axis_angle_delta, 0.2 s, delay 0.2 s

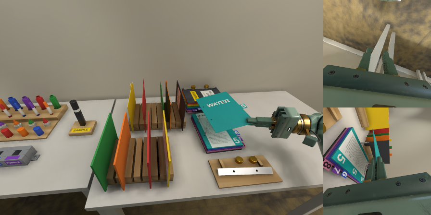R 470 -413 987, 47 86 -17, -2 21 98, 1. L 293 149 662, 19 -22 -96, 8 97 -21, 28. Base. Head -12 37. Camera 171 -19 1337, 78 -17 -61, -21 -98 0

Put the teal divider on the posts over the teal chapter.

right position: -0.9 -0.6 -2.8; rotation: 0.93 0.29 -0.24 4.1; gripper: 0.0
left position: 0.0 0.0 0.0
base: 0.0 0.0 0.0
